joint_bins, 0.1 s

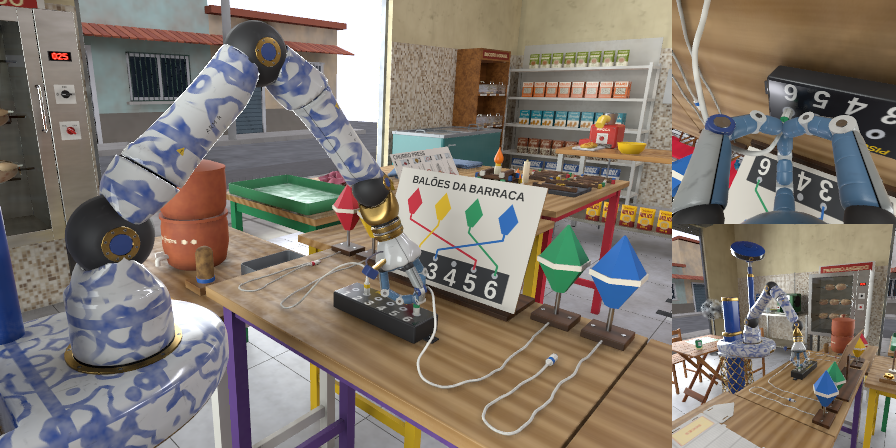R joints 9 37 -3 105 -33 26 -45, 566 -167 866, 21 -32 -92, 48 86 -18, 3, tips 0 -10 132, 6 3 130, -9 6 132. Torso joints 522. Base. Camera -176 -659 1278, 69 67 -27, 70 -72 1

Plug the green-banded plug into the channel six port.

128 126 129 128 129 129 127 0 128 124 129 131 130 129 124 130 129 128 128 128 128
